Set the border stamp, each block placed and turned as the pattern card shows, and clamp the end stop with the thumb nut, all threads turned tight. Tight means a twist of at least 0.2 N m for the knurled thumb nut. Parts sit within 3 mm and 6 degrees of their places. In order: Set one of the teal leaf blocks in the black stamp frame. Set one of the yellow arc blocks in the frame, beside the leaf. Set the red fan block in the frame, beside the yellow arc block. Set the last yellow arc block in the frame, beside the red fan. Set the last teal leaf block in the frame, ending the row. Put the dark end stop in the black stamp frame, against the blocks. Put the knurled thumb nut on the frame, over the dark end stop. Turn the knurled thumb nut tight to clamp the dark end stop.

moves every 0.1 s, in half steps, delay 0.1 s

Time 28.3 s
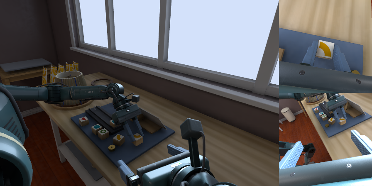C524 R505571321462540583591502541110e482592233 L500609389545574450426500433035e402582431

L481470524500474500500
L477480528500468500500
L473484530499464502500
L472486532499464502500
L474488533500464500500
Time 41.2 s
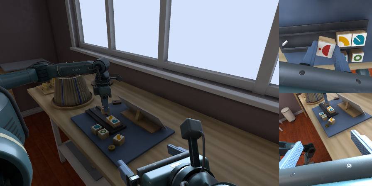C524 R505571321462540583591502541110e482592233 L460604434501600499521499402035e386561444

L500500500500602500500
L500500500500602500500
L500500500500598500500
L500500500500584500500
L500500500500564500500
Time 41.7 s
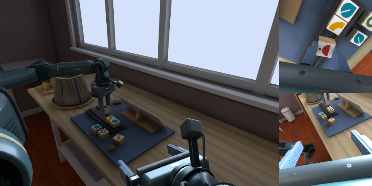C524 R505571321462540583591502541110e482592233 L460604434501600500437500423035e386561445

L500500500500536500500
L500500500500512500500
hold
hold
L502504497
L503510495
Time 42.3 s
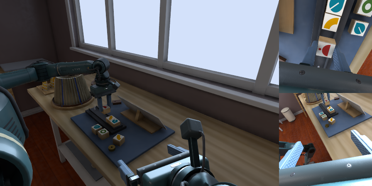C524 R505571321462540583591502541110e482592233 L460604434501600500425501434035e386561445

L505522491
L505530491
L504530493
L503526495
L502522497
